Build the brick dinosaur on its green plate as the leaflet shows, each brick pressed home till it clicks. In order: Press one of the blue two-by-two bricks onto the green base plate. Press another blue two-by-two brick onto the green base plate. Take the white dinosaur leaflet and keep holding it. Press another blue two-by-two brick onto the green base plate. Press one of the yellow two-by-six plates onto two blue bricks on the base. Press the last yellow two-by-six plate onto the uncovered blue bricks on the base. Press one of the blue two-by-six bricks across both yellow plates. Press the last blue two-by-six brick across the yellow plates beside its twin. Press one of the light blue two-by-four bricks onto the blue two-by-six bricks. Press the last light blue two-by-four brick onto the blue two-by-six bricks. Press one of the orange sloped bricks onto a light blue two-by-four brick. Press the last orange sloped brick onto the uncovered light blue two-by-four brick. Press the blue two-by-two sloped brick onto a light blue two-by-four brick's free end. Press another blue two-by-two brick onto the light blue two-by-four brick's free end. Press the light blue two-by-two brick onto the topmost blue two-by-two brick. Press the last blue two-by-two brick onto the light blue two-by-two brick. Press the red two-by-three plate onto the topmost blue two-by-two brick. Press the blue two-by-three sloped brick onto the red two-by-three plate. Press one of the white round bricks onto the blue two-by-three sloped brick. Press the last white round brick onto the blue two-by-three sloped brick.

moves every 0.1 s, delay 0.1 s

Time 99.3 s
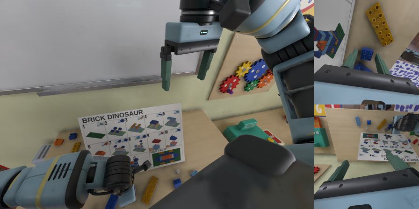C541 R517536313500600500411500454110e584517321 L471638274500600500533500406052e399566252

hold
L500500500500500500460
L500500500500500500460
L500500500500500500460
L500500500500500500465
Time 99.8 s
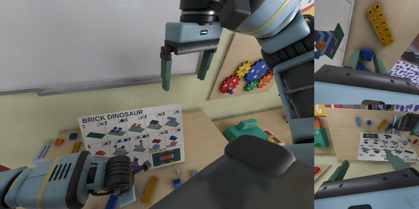C541 R517536313500600500411500454110e584517321 L470638274500600500533500406035e399567252

hold
hold
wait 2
L500489500
L498478499500499500500
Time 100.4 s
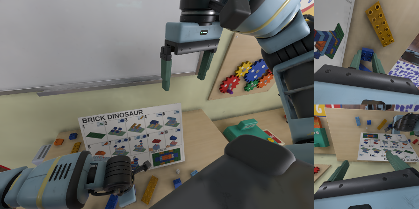C541 R517536313500600500411500454110e584517321 L470638274500600500533500406031e399567252

L492476498500495500500
L486481495499491500500
L478488493499486500500
L473495491500483500500
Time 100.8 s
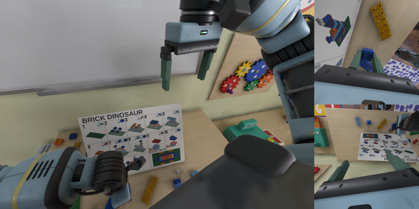C541 R517536313500600500411500454110e584517321 L466628272500600500542500409031e395562250

L471499490500482500500
L471500489500481501500e478496476
L470500489500481501500
L470500490500481500500
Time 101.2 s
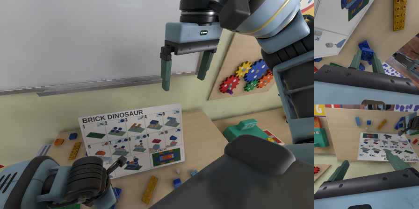C541 R517536313500600500411500454110e584517321 L454628268500600501566500425031e385561240

L471501490499481500500
L471500490499482500500
L470500490500482500500
L470500489500481501500
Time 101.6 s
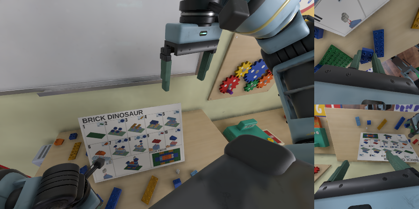C541 R517537313500600500411500454110e584517321 L441628263500600500584500446031e376561228

L470501489500481501500
L470501490500481500500e488494469
L471501490500482500500
L471501490499482500500
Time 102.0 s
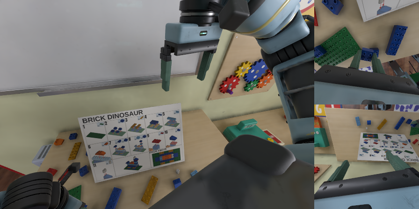C541 R517537313500600500411500454110e584517321 L429628259500600500595500468031e369559213

L470502490500481500500
L470502490500481500500
L470503489500481501500
L470503490500481501500
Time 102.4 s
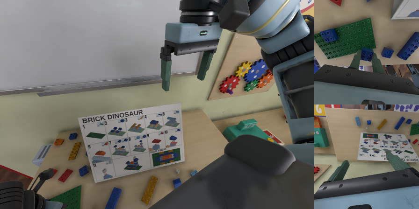C541 R517536313500600500411500454110e584517321 L415629254500600500600500500031e366558199

L470503490500482500500
L471503490500482500500
L472504490499482500500
L475505491500484500500
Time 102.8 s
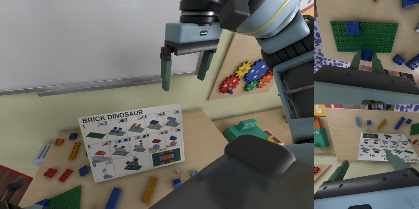C541 R517536313500600500411500454110e584517321 L402630250500600500596500527031e365556187

L480505494500488500500e500495486
L487506496500492501500
L494504498500496501500
hold
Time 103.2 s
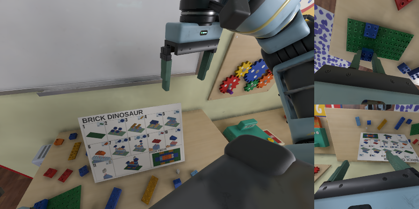C541 R517536313500600500411500454110e584517321 L395633247500600500591500543031e365555180

hold
L500500500
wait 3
L500503500
L500506500501500500500
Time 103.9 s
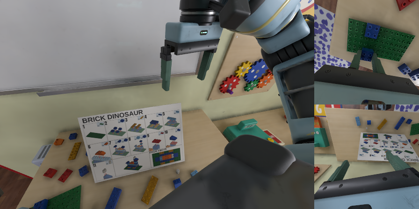C541 R517536313500600500411500454110e584517321 L394633247500600500590500543031e365555180

L500507499
L499505499
L499503500
L500503501
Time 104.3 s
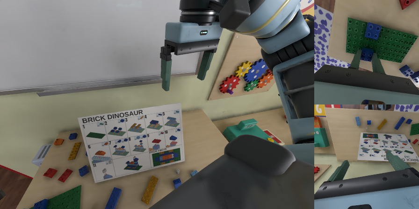C541 R517536313500600500411500454110e584517321 L394635247500600501590500543031e365556180

L500503501
L500503500
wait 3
L500506500
L500510500
